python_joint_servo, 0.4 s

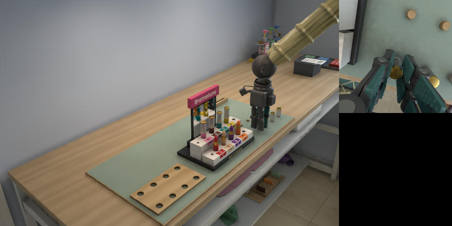R joints 152 37 9 120 -56 -46 35, 616 -349 905, 0 0 -100, 0 -100 0, 16. Torso joints 555. Base. Camera 82 685 1519, 63 -64 -44, -73 -68 -5
arm.servo_j([2.645, 0.646, 0.157, 2.102, -0.970, -0.809, 0.608])
arm.gripper.move(0.016)
torso.move(0.555)
base.move(0.000, 0.000, 0.000)

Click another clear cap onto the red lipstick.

arm.servo_j([2.670, 0.645, 0.162, 2.100, -0.949, -0.832, 0.597])
arm.gripper.move(0.000)
